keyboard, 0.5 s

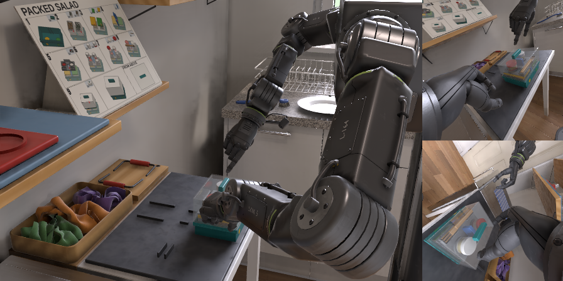R 62 498 1099, -37 92 13, -33 0 -94, 45, tips 13 0 105, 12 79 106, 5 37 57, -9 34 50, -19 34 45. L 34 532 862, 12 92 37, 65 21 -73, 11, tips 12 -23 105, 13 -56 105, 6 -37 62, -8 -34 55, -18 -33 50. Base. Camera 684, 0 37 93, 100 -1 0

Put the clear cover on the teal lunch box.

R> d57 r7 w52 thumb 0 -1 0 middle 0 1 2 ring 0 1 3 little 1 0 0 L> d1 w1
